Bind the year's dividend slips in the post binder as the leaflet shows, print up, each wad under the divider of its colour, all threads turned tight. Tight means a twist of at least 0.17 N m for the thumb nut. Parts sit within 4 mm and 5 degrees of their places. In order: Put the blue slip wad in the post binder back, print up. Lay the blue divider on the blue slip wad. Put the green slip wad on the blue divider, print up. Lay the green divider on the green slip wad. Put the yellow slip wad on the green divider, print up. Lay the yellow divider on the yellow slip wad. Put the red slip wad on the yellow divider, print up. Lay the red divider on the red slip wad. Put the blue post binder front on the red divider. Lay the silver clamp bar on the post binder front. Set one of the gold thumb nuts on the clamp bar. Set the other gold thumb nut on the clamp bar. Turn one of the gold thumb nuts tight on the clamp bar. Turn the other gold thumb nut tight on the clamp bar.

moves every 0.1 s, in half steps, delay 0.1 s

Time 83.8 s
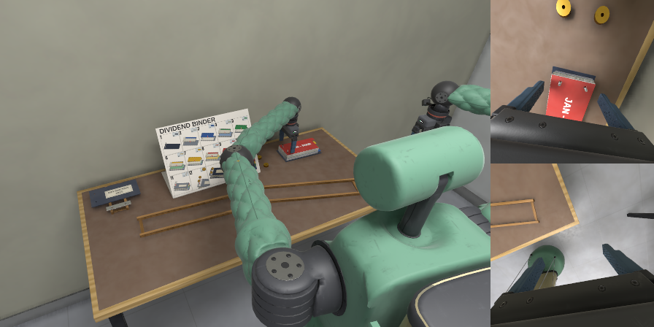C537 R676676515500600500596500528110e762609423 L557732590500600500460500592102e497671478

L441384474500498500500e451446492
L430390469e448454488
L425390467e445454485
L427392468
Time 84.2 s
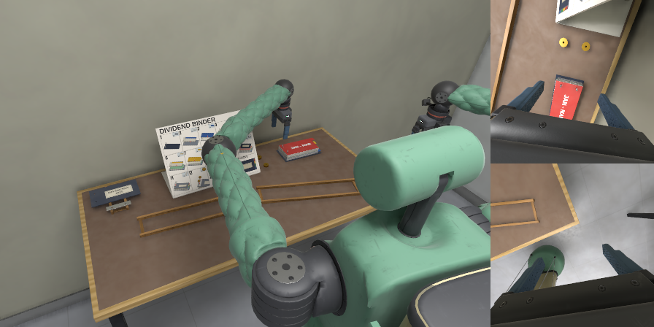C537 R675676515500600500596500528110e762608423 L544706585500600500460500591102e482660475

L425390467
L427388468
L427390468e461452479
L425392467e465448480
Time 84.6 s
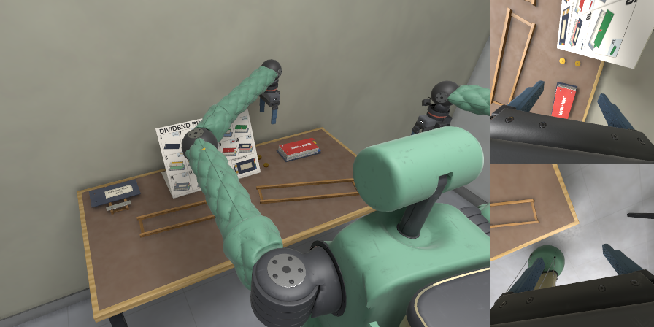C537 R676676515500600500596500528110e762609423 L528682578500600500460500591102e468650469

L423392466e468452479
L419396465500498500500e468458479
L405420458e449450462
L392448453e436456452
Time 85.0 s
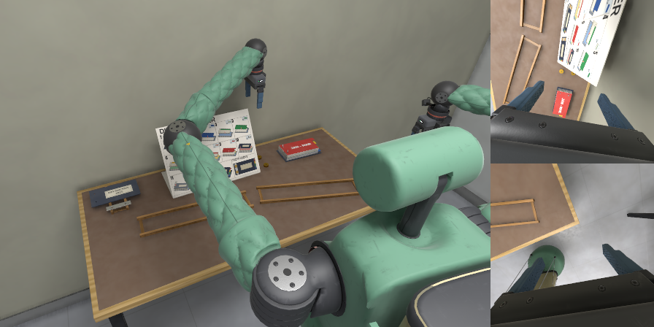C537 R676676515500600500596500528110e762609423 L511660571500600500459500591102e456639462

L383492449e428496449
L382528450e429526452
L381550452e429536447
L387556453498498499503e435538445
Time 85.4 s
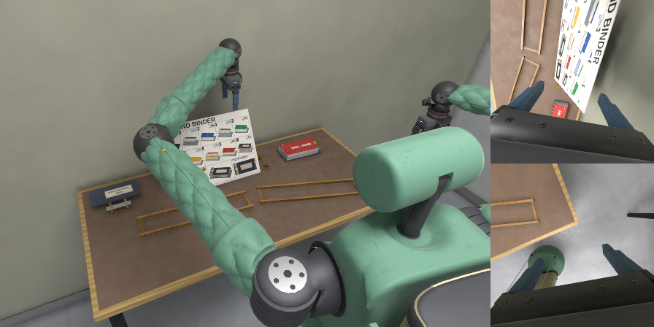C537 R675676515500600500596500528110e762609423 L486661561500600500459500591102e438635449

L388556451e439538445
L389554449e443536445
L390554452e447536442
L387554453e452536444
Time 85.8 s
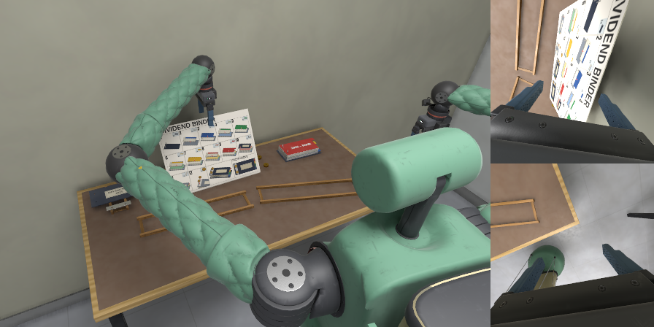C537 R675676515500600500596500528110e762610422 L461674550500600500458500591105e422642434

L386556450e455530443
L386560450500498500500
L384566451
L387558453
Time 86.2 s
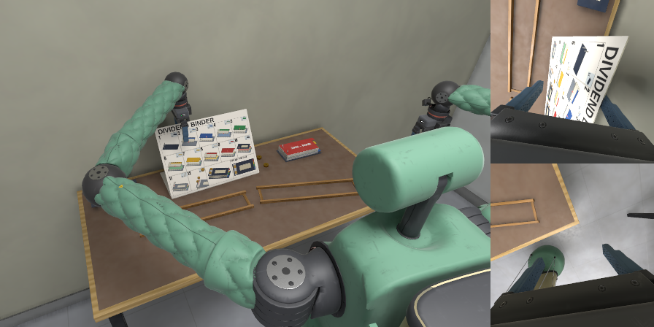C537 R676676515500600500596500528110e762609423 L437687540500600500458500591105e410649419

L390552452e473524453
L390552452e475520452
L390552452e479520458
L388556451500498500503e482522462
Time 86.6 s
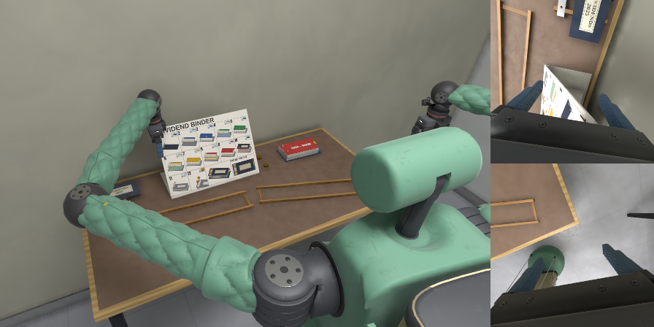C537 R675676515500600500596500528110e762610423 L413699530500600500457500590105e402654405

L387556453e485522465
L387558453e488522468
L390554452
L388552451
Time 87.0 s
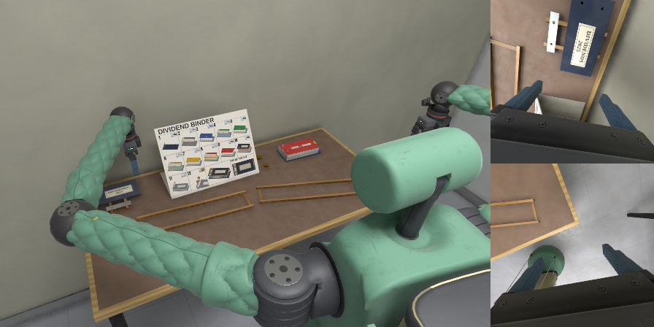C537 R675676515500600500596500528110e762610423 L388712520501600500457501590108e398658394

L388558451
L394560453e498520490
L403564457501498503500e500522500
L413564464e503524508
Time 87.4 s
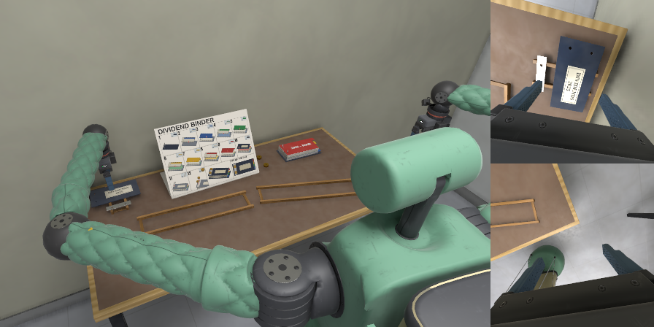C537 R675676515500600500596500528110e762610423 L364726510501600500457501590108e396663387

L438552473e505522513
L460534481500500500500e506516516
L481514489
hold
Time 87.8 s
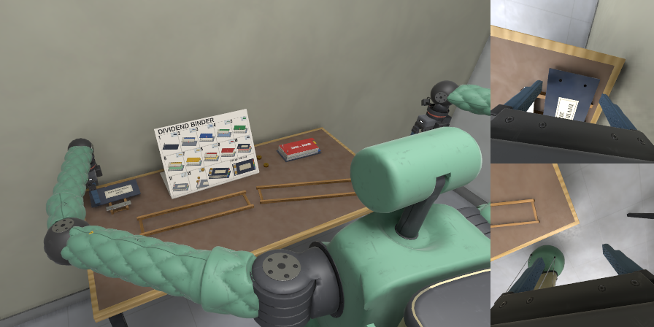C537 R675676515500600500596500528110e762609423 L352736504501600500456501590108e396666386

hold
hold
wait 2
L503496499
hold
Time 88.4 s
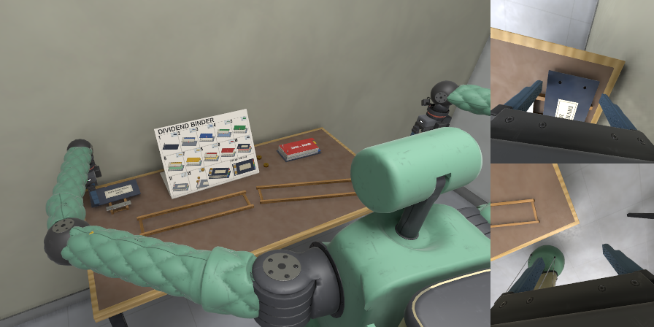C537 R675676515500600500596500528110e762609423 L351736504500600500456500590108e396666386

L503496499
hold
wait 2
L503510499
L503524499
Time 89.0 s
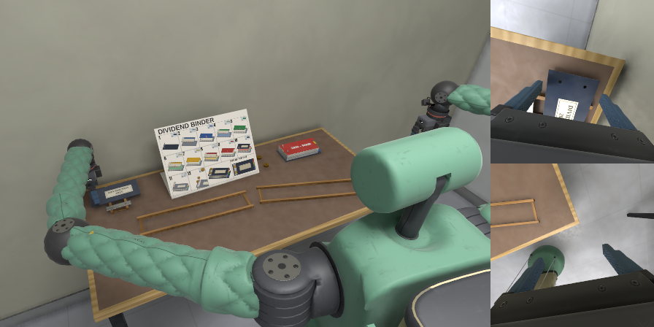C537 R675676515500600500596500528110e762609423 L352736504500600500456500590108e396666386

L503528499
L503522499
L503512499
hold
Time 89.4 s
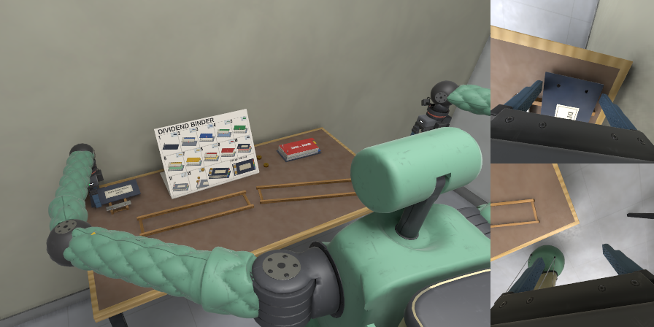C537 R675676515500600500596500528110e762609423 L352742505500600500456500590108e396669387

hold
L501494498500500500491
L501496498
hold
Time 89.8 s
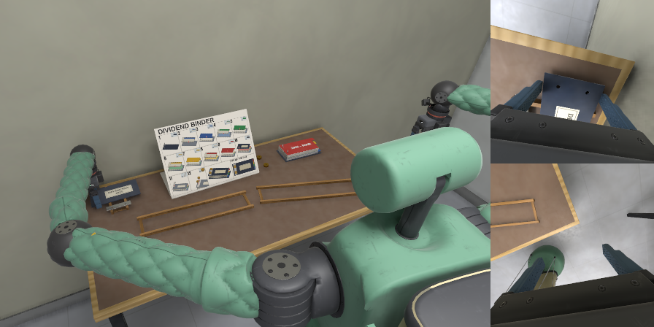C537 R675676515500600500596500528110e762609423 L352743505500600500456500590108e396669387

hold
hold
L503496497500500500494
hold
L501498498
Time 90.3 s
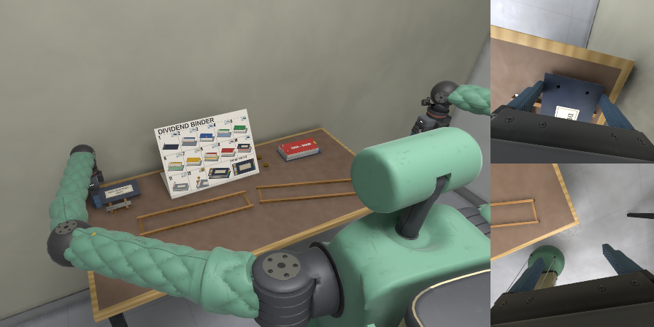C537 R675676515500600500596500528110e762609423 L352743504500600500456500590104e396669387

hold
L501494498
L501474498
L504448495
L519422482
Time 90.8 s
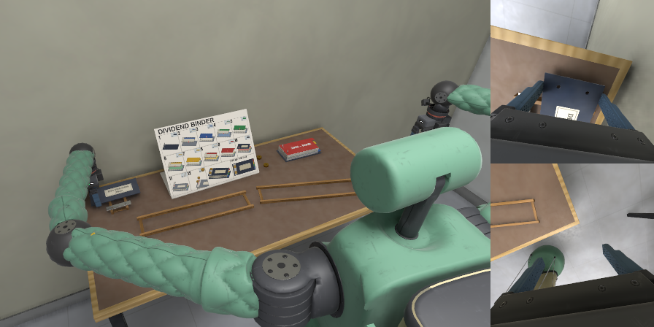C537 R675676515500600500596500528110e762609423 L352741505500600499456501590104e396669387

L538410462e485466454
L566436435
L588472414
L598494405
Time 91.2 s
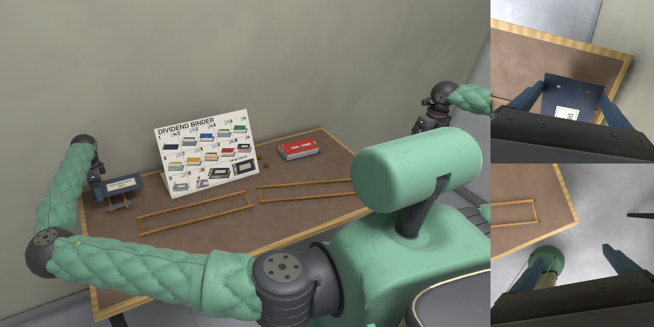C537 R675676515500600500596500528110e762609423 L363725494499600500456500590104e392662374

L602498407
L608500418
L619498432e496490444
L626498461501502498500e499492478
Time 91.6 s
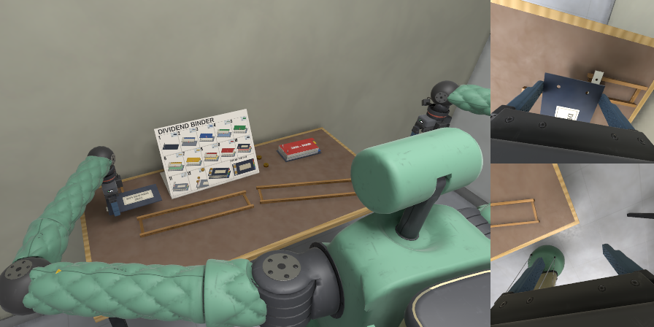C537 R675676515500600500596500528110e762609423 L385725476499600500456500590104e389661352

L634498489
L635500522
L629500545
L622498555e508514591
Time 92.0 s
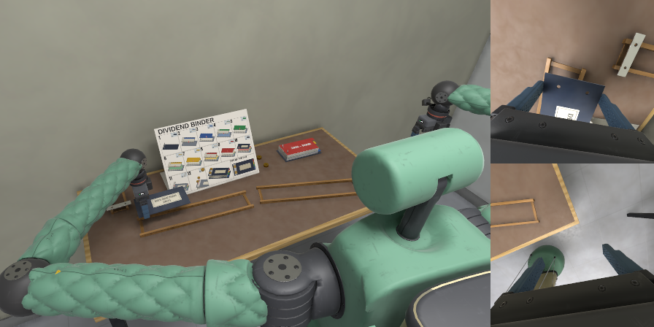C537 R675676515500600500596500528110e762609423 L410725475500600501457499590104e389661351

L623498558e512512597
L625496559500502500500e518514608
L619496557e522514608
L620496559e529516613
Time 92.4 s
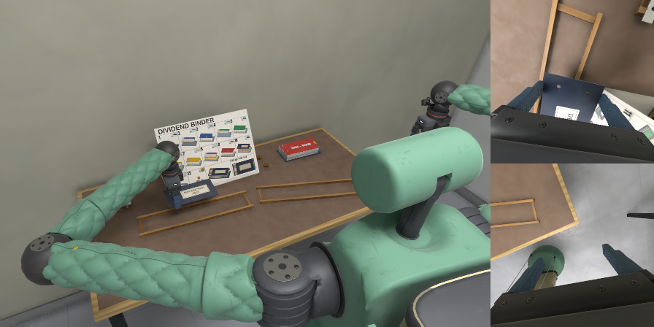C537 R675676515500600500596500528110e762609423 L440725490500600500457500590104e391663370

L620496559501502498500e535516614
L618498558e538516608
L617498558e545516611
L615498557e550516609
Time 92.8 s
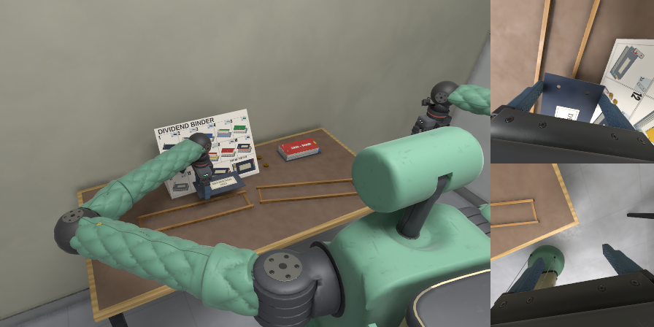C537 R675677515500600500596500528110e762609423 L466725504500600500458500591104e398666394

L619496557e559514613
L621496557e568514615
L619498558e569510607
L617498558501502498500
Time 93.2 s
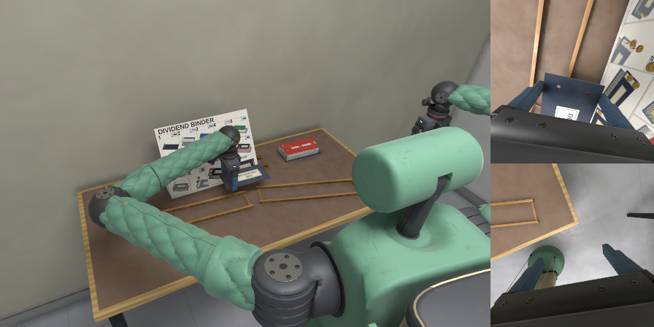C537 R676676515500600500596500528110e762609423 L492725517500600499458500591104e410668417

L617496558
L617496558
L618496560e595506596
L612498564e600500592
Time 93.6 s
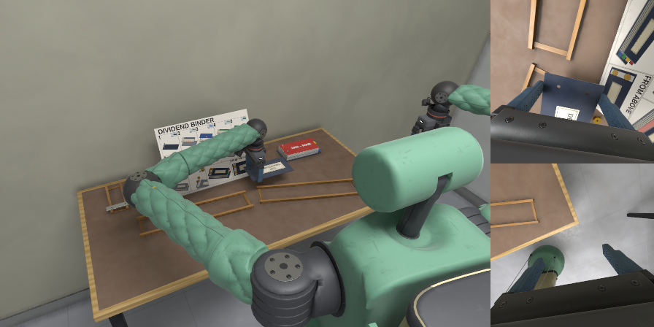C537 R676676515500600500596500528110e762609423 L519725531500600499459501591104e427670439

L606496573502502501500e608502589
L597496584e613506582
L589496596e620500579
L578496606
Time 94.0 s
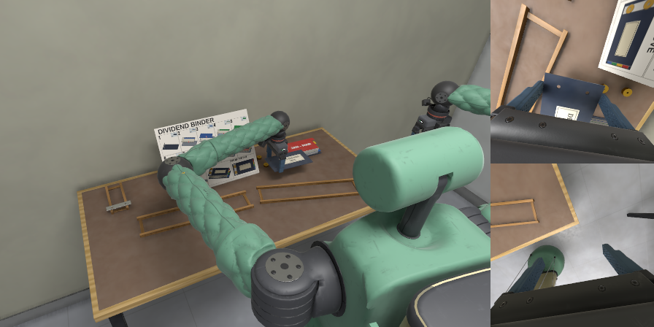C537 R676676515500600500596500528110e762609423 L541726548500600499460501591104e448670457

L568496613
L561498616
L558502617503502499500
L551510608e658496547
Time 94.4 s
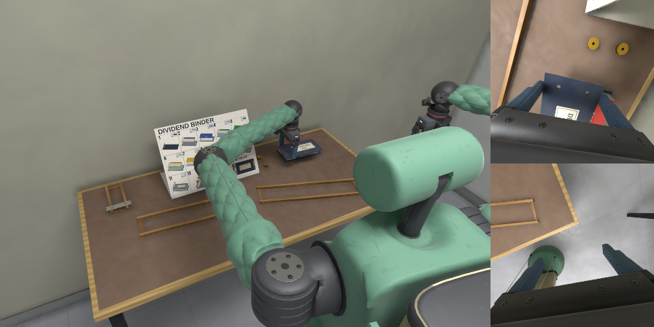C537 R676676515500600500596500528110e762609423 L557726574500600498460501592104e476669472

L545518596e661494536
L534516576e652500527
L522512549
L507506523
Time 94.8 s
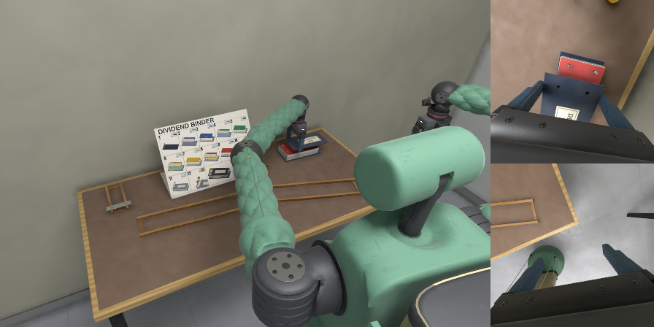C537 R676677515500600500596500528110e761608423 L567730593500600499460501592104e506667480

L498500505
hold
hold
L482498490
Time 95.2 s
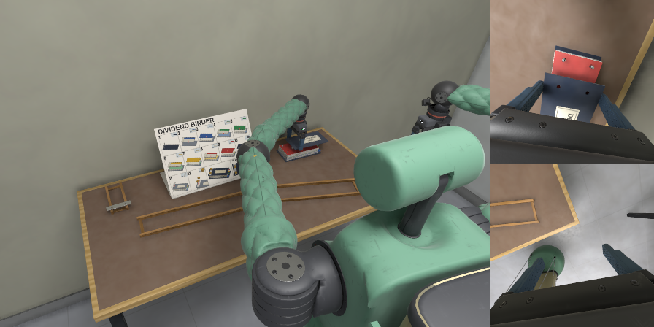C537 R675676515500600500596500528110e761608423 L567731595500600500460500592104e511668480

L465500480
L451500476
L453500477
L470504485
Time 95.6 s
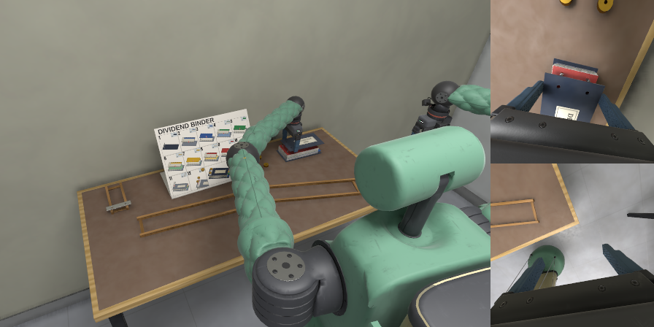C537 R676676515500600500596500528110e761608423 L561731592500600500460500592104e502669479

L489508491
L498510495
L499512497
L497510497
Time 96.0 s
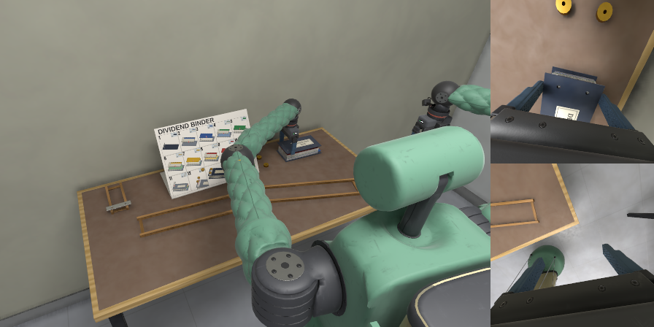C537 R676676515500600500596500528110e762609423 L557734590500600500460500592104e498671478

L497508497
L497504497
hold
hold
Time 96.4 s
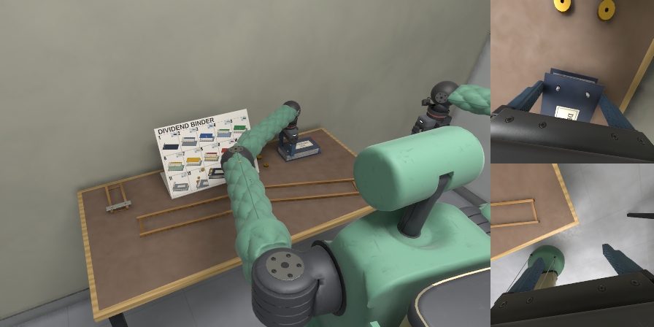C537 R675676515500600500596500528110e761608423 L557737590500600500460500592104e498672478

hold
hold
L498496495
L496496494
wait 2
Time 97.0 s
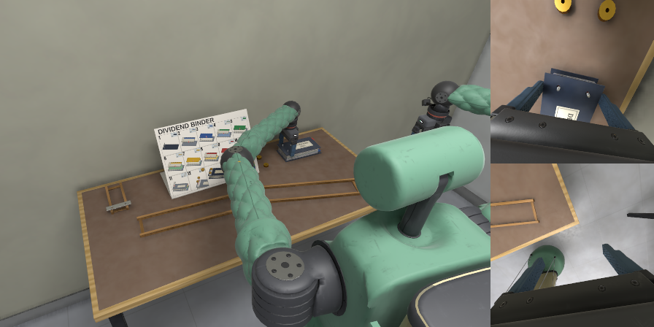C537 R676676515500600500596500528110e762609423 L557737590500600500460500592104e497672478

hold
L497498497
L497500497500500500510
L497502497
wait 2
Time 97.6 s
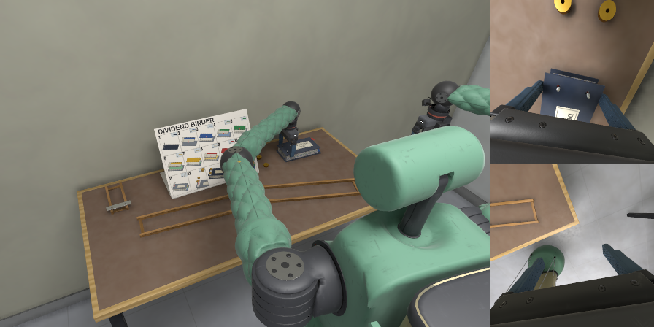C537 R676676515500600500596500528110e762609423 L557737590500600499460501592110e497673478

hold
hold
L500470496e520486504
L499448488500504500500e507476503
L491440455500524500500e463478495
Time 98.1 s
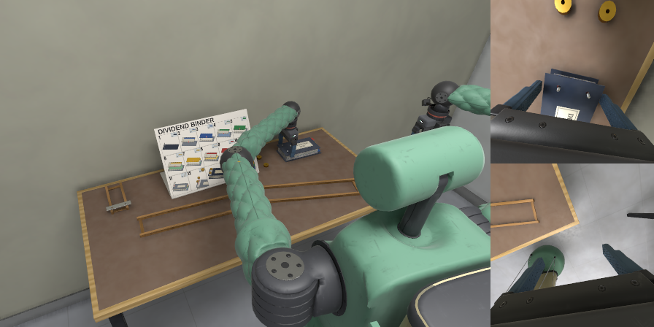C537 R676676515500600500596500528110e762609423 L557735590500600499460500592110e496671478

L485448415500548500500e417488479
L474468386501564498500e391502465
L468486368500572500500e388508457
L453498368498572499500e392512453
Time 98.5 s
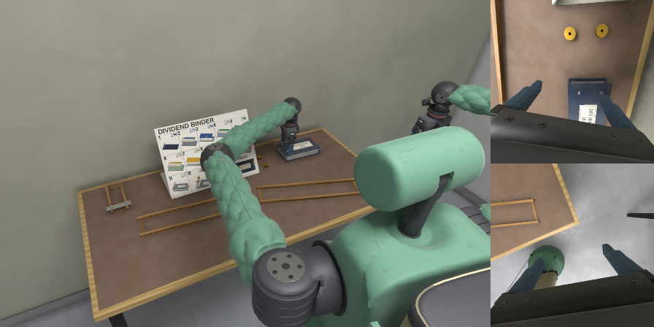C537 R675676515500600500596500528110e762609423 L554725575500600501490499599110e477667472

L436500378498564499500e391510444
L412500396498550499500e394506438
L394498412498538499500e400504434
L381498422496530500500e404504430
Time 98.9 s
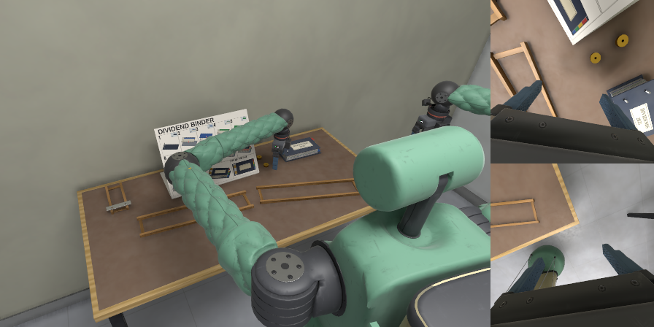C537 R676676515500600500596500528110e762609423 L541725549500600501536499593110e450667459

L376498430496526500500e408502425
L376498435498524499500e413502420
L375498437500522500500e417502416
L377498437500520500500e424498414
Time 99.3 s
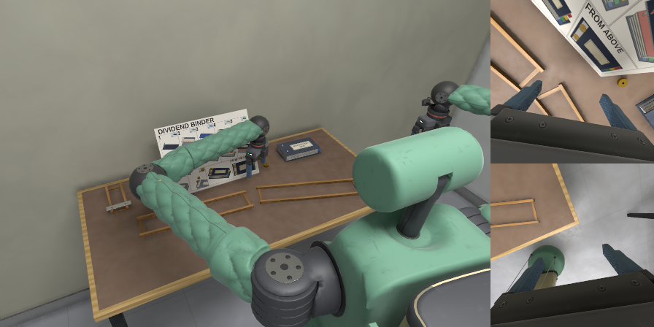C537 R675676515500600500596500528110e762609423 L514725534500600500554500584110e428667441

L378498435498520499500e429496412
L374498434497522501500e432494407
L375498437499522502500e440496408
L379498438500522500500e445494406
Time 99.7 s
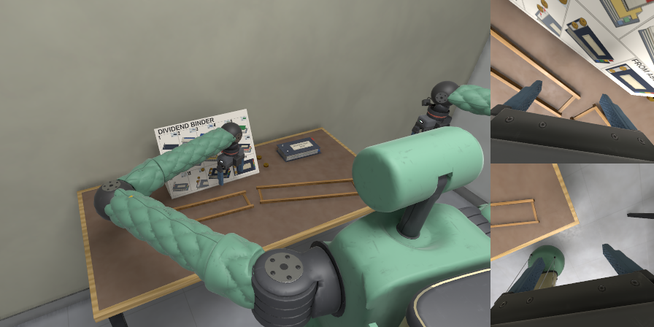C537 R675676515500600500596500528110e762609423 L488725520500600500567500574110e411665419

L379498436498522499500e451496407
L379498436500522500500e459494410
L377498437500522500500e462492407
L374496438500520500500e467490407
